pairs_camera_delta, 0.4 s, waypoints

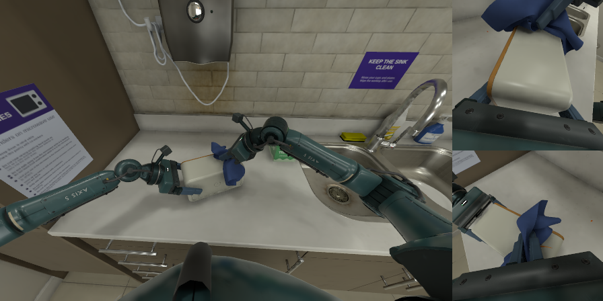R -7 19 538, -63 33 70, 45 -58 68, 9. L -115 105 547, 76 24 60, 37 60 -71, 100. Base. Head -9 40. Camera 495, 0 -77 -64

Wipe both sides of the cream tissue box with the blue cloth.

R: position x=+12 y=-1 z=+13 rotation rx=-0.5 ry=+0.8 rz=-1.0 grip=-2 | L: position x=+0 y=-1 z=+0 rotation rx=-0.4 ry=+0.2 rz=-0.1 grip=-5 | base forward=+0 left=+0 turn_left=+0.0 | head pan=+0.1 tilt=-0.1
